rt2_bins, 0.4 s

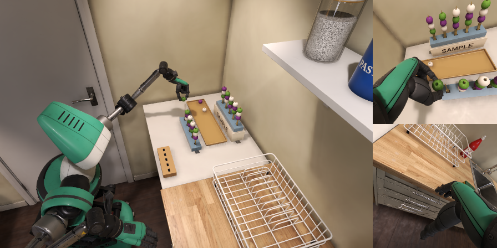R 400 -355 93, 0 0 -100, 100 0 0, 96, tips 15 -12 123, 21 106 124, 4 106 125, -13 107 122, -28 104 102. L 628 425 156, 5 -35 -93, -90 -43 11, 14, tips 15 -24 124, 15 -63 126, 7 -44 68, -10 -41 60, -21 -40 54. Base. Camera 541 -723 988, 7 74 -67, 100 -9 0

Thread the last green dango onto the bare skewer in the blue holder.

0 128 128 128 128 128 128 0 128 128 128 128 128 128 128 128 128 128 128 128 128 128 128 135 118 124 129 125 128 255 128 128 128 128 128 128 128 128 128 128 128 128 128 128 128 128 128 128
